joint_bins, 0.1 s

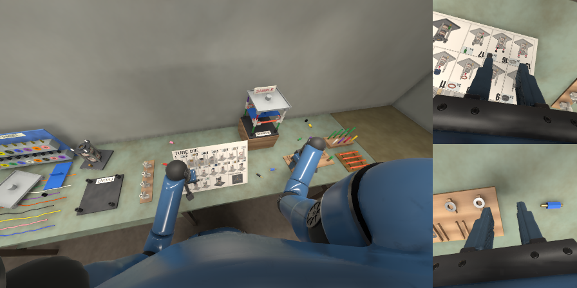R joints 45 18 86 1 -102 -51, 413 -547 85, 3 0 -100, -10 99 0, 37. L joints -26 -3 126 0 -112 27, 393 65 163, 17 -8 -98, -2 100 -9, 36. Torso joints 740. Base. Camera 102 -14 856, 58 -11 -81, -19 -98 0

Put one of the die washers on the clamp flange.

132 138 107 127 137 131 100 128 128 128 128 128 128 98 128 128 128 128
